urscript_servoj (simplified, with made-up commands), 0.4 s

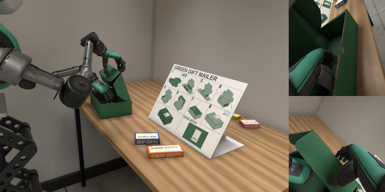R joints 62 17 -50 102 22 -88 42, 572 8 992, 19 2 -98, 96 22 19, 63, tips 16 5 125, 21 83 125, 4 82 125, -13 83 122, -28 85 110. L joints 35 26 -34 96 48 -67 -32, 533 76 798, 15 6 -99, -47 88 -2, 52, tips 14 -15 124, 20 -81 125, 4 -83 125, -12 -84 121, -28 -87 109. Torso joints 240. Base. Camera 82 -1082 1265, 50 80 -32, 85 -53 1
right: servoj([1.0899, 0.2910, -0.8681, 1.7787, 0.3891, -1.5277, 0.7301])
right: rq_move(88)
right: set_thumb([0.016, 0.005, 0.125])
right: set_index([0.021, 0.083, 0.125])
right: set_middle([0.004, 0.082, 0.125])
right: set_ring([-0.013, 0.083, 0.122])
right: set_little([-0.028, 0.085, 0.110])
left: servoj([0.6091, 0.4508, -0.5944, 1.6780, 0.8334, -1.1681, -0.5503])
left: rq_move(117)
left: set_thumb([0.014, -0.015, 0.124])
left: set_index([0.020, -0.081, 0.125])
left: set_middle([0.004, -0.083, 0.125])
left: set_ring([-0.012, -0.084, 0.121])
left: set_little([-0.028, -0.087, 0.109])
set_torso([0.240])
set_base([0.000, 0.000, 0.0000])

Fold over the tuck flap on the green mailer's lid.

right: servoj([1.2152, 0.2009, -0.8231, 1.4727, 0.4895, -1.4875, 0.5908])
right: rq_move(149)
right: set_thumb([0.016, 0.024, 0.123])
right: set_index([0.021, 0.071, 0.124])
right: set_middle([0.004, 0.074, 0.124])
right: set_ring([-0.013, 0.079, 0.122])
right: set_little([-0.028, 0.081, 0.109])
left: servoj([0.6002, 0.4480, -0.5996, 1.6504, 0.8360, -1.1509, -0.5690])
left: rq_move(102)
left: set_thumb([0.015, -0.011, 0.124])
left: set_index([0.021, -0.083, 0.126])
left: set_middle([0.004, -0.084, 0.125])
left: set_ring([-0.012, -0.085, 0.122])
left: set_little([-0.027, -0.087, 0.109])
